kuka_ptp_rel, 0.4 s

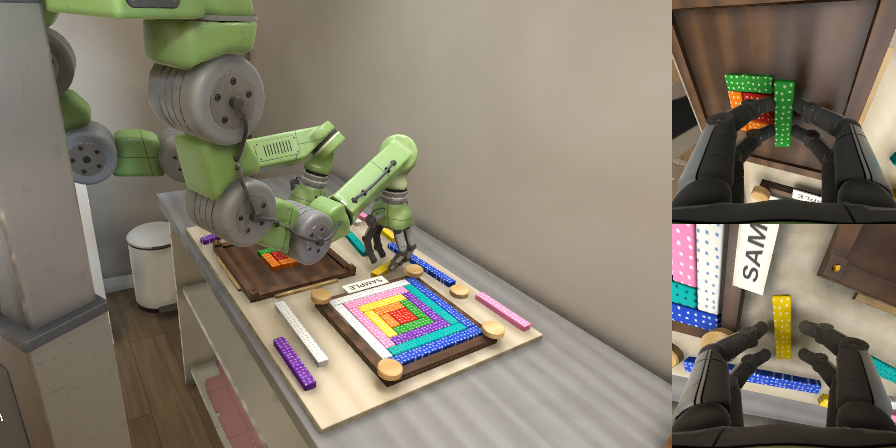R joints 9 11 35 67 121 147 30, 550 -271 43, 0 0 -100, 13 99 0, 33, tips 18 -25 147, 18 25 147, -18 25 146, -18 -25 147. L joints -34 18 55 25 124 145 -51, 469 -71 54, -22 11 -97, 86 -44 -24, 16, tips 18 16 146, 18 -17 145, -18 -17 145, -18 16 146. Torso joints 685. Base. Camera -375 -682 594, 78 47 -42, 53 -84 5

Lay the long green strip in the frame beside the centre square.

R: PTP_REL {A1 0.19, A2 0.75, A3 -2.62, A4 0.50, A5 2.31, A6 -2.92, A7 2.11}
R: GRIP(23.7)
R: SET_thumb({thumb_x 0.0, thumb_y 6.0, thumb_z 0.0})
R: SET_index({index_x 0.0, index_y -4.9, index_z -0.1})
R: SET_middle({middle_x 0.0, middle_y -6.3, middle_z 1.1})
R: SET_ring({ring_x 0.0, ring_y 5.6, ring_z 0.0})
L: PTP_REL {A1 -0.07, A2 0.06, A3 -1.64, A4 0.97, A5 0.97, A6 -1.24, A7 1.03}
L: GRIP(1.7)
L: SET_thumb({thumb_x 0.0, thumb_y 7.3, thumb_z 2.8})
L: SET_index({index_x 0.0, index_y -11.3, index_z 4.6})
L: SET_middle({middle_x 0.0, middle_y -10.2, middle_z 4.1})
L: SET_ring({ring_x 0.0, ring_y 10.5, ring_z 5.0})
